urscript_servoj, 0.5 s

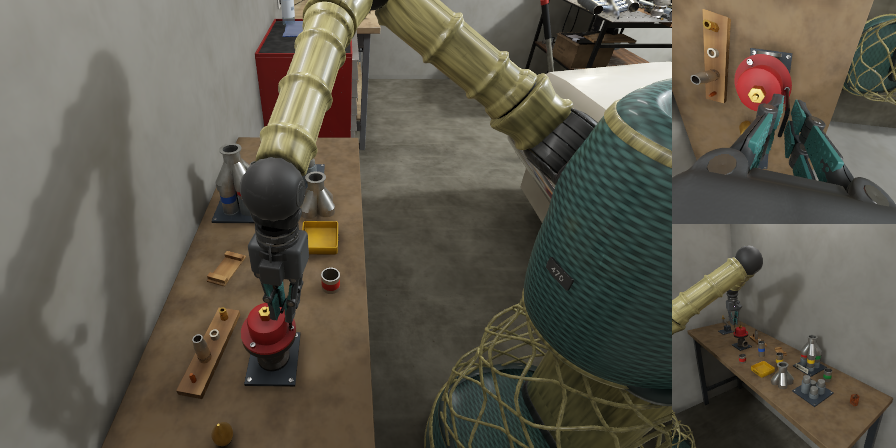R joints 130 29 50 110 -61 -61 -4, 683 -61 198, 3 5 -100, -91 40 0, 14. Torso joints 589. Camera 688 374 735, -17 -75 -64, -98 22 0
servoj([2.2707, 0.5032, 0.8748, 1.9264, -1.0583, -1.0652, -0.0675])
rq_move(223)
set_torso([0.589])

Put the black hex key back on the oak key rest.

servoj([2.2807, 0.5032, 0.8809, 1.9202, -1.0411, -1.0821, -0.0812])
rq_move(186)
